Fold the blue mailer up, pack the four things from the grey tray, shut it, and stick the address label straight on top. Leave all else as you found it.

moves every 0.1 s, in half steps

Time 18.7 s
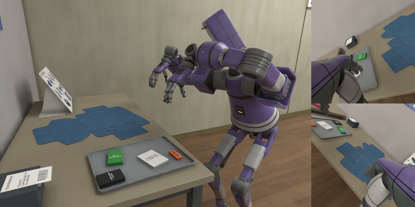C517 R505567567500600500423500436096t515488623i521606624m504606625r487607622e546570631 L521565480500600499577500564096t515512623i521394624m504394625r487393622e588523437

hold
R500496500 L500496500e496508497
R500484500e490496494 L500484500e490512498
R501470502e485486492 L501468502e488510499
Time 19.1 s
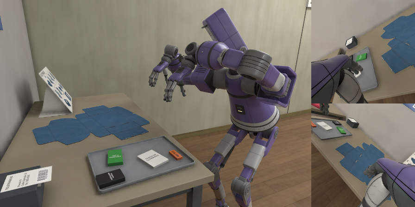C517 R505564567500600500423500436096t515488623i521606624m504606625r487607622e545570631 L521562480500600499577500564096t515512623i521394624m504394625r487393622e587525437

R500456500e482474491 L500456500e490500502
R503448501500500500500e480464492 L502448499498500501500e491494504
R500446500e482462491 L500446500e492486506
R500452500e488462494 L501452502e494484507
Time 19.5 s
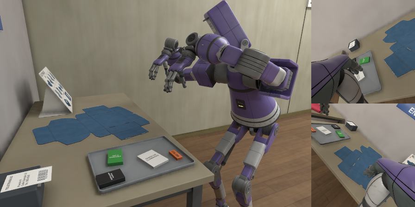C517 R505554567500600500423499436096t515488623i521606624m504606625r487607622e541563629 L521552480499600499577501564096t515512623i521394624m504394625r487393622e585523438

R500452500e491458495 L498452501e494480507
R500454500e492458497 L500454500e496478506
R499462498e494466496 L500462500e498480505
R499460498e494466496 L500462500e498480505
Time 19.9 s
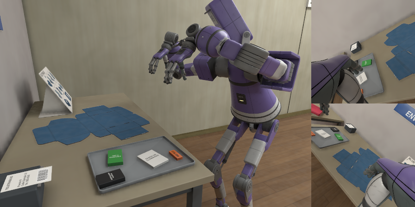C517 R505545567500600500423500436096t515488623i521606624m504606625r487607622e539555628 L521543480499600499577501564096t515512623i521394624m504394625r487393622e584519439

R500454500e493460494 L500456500e496478506
R500452500e493458494 L500452500e495480509
R500454500e493460494 L499456498e494484510
R500464500e497468495 L497466499e495490509
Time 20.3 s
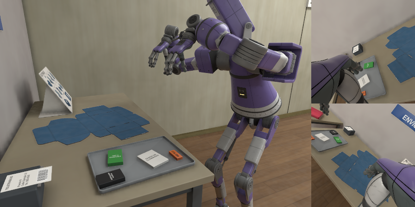C517 R505535567500600500423500436096t515488623i521606624m504606625r487607622e538546627 L521533480499600499577501564096t515512623i521394624m504394625r487393622e583515441

R499478498e497482495 L497480499502500499500e496498506
Re495496494 Le500504504
L500502500
R498498501500500500500
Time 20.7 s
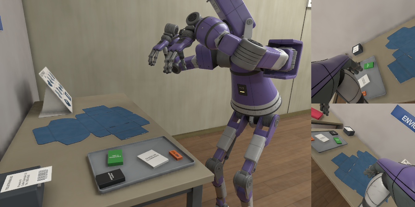C517 R505534567500600500423500436096t515488623i521606624m504606625r487607622e537544626 L521532480500600500577500564096t515512623i521394624m504394625r487393622e582515442

hold
hold
hold
B501497500
B501494499
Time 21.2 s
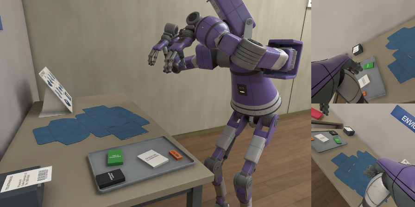C517 R504534567500600500423500436096t515488623i521606624m504606625r487607622e537544626 L520532481500600500577500564096t515512623i521394624m504394625r487393622e582515442

L498500501 B502489498
R499502503 B503485497
B504481496
B504478496
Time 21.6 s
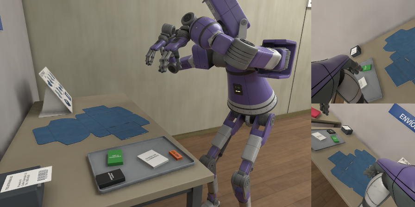C517 R500534572500600500423500436096t515488623i521606624m504606625r487607622e533544630 L515532486500600500577500563096t515512623i521394624m504394625r487393622e577515446

B505474495
B506471495
B506468494
B506465494
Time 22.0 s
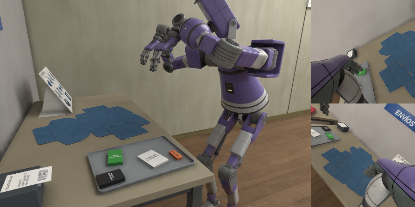C517 R490534582500600500422500438096t515488623i521606624m504606625r487607622e525544639 L504532495500600500578500562096t515512623i521394624m504394625r487393622e567515454

B507463493
B508462493
B508462493
B508460492
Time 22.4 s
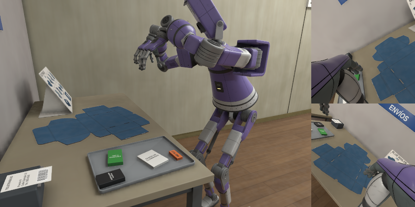C517 R480534593500600500421500439096t515488623i521606624m504606625r487607622e515544651 L492532506500600500579500561096t515512623i521394624m504394625r487393622e553515465

B507459492
B507459492
B508459493
B508461493
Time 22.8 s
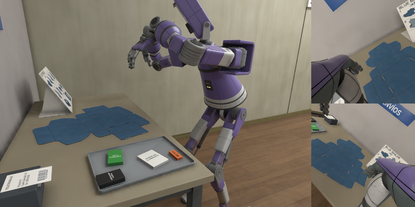C517 R468534608500600500419500441096t515488623i521606624m504606625r487607622e504544664 L479532521500600500581500559096t515512623i521394624m504394625r487393622e538515478

L501500497 B507462493
B507465493
B507466494
B506468494
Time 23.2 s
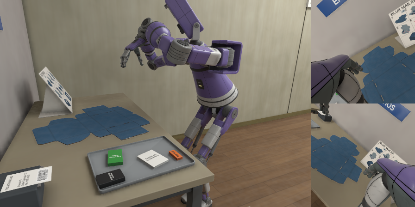C517 R457534622500600500418500443096t515488623i521606624m504606625r487607622e495544676 L465532534500600500582500557096t515512623i521394624m504394625r487393622e525515489

B505471495
B505475495
B504479496
B504482497
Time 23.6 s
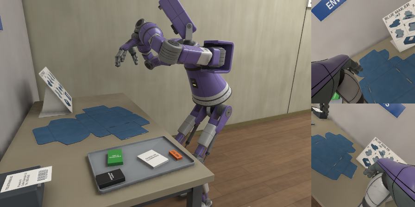C517 R450534631500600500417500444096t515488623i521606624m504606625r487607622e488544685 L457532543500600500583500556096t515512623i521394624m504394625r487393622e515515498

B503486498
B502489498
B501494499
hold
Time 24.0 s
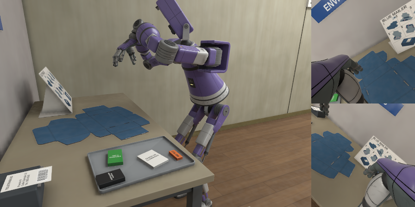C517 R447534634500600500417500444096t515488623i521606624m504606625r487607622e485544689 L454532546500600500583500556096t515512623i521394624m504394625r487393622e512515502

hold
hold
hold
hold
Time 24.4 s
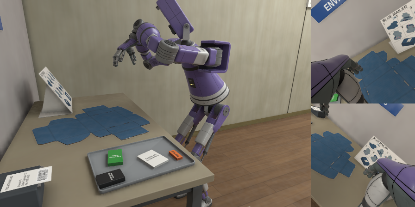C517 R447534634500600500417500444096t515488623i521606624m504606625r487607622e485544689 L454532546500600500583500556096t515512623i521394624m504394625r487393622e512515501

hold
Li499500500m500510500r500504501
Li497500500m500534493r500524499
Li495500500m501554471r501558481
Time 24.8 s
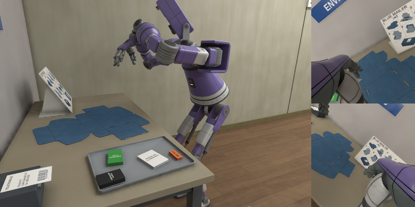C517 R447534634500600500417500444096t515488623i521606624m504606625r487607622e485544689 L454532546500600500583500556090t515512623i519394624m504420621r487411622e512515501

Li495500500m502547457r502558455
Lm502525463r503535450
Lm501507481
Lm500502493r501501489
